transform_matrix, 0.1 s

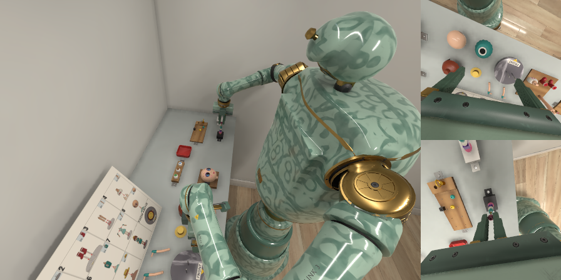R 265 -457 968, 0 0 -100, -99 14 0, 12. L 371 178 1006, -1 0 -100, 0 100 0, 110. Base. Camera 359 430 1675, -3 -72 -70, -100 -1 5
right matrix: -0.136 -0.991 -0.003 0.265 -0.991 0.136 0.004 -0.457 -0.004 0.003 -1.000 0.968; gripper: 0.012
left matrix: -1.000 0.000 -0.009 0.371 0.000 1.000 0.004 0.178 0.009 0.004 -1.000 1.006; gripper: 0.110
base: 0.000 0.000 0.000

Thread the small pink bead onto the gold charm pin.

right matrix: -0.138 -0.990 -0.002 0.264 -0.990 0.138 0.002 -0.457 -0.002 0.003 -1.000 0.964; gripper: 0.000
